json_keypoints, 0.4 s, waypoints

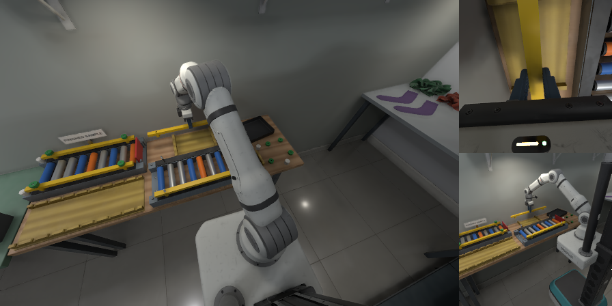R 690 159 145, 1 0 -100, -100 -4 -1, 21. Base. Camera -4 129 740, 59 -17 -79, -28 -96 0
{"arm": {"points": [689.4, 158.7, 264.7, 710.9, 159.7, 144.9, 669.7, 157.9, 144.6]}, "base": [0.0, 0.0, 0.000]}

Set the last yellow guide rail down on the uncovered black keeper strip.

{"arm": {"points": [576.2, 153.7, 265.3, 593.0, 154.4, 145.3, 559.8, 153.0, 145.3]}, "base": [0.2, 0.0, 0.001]}
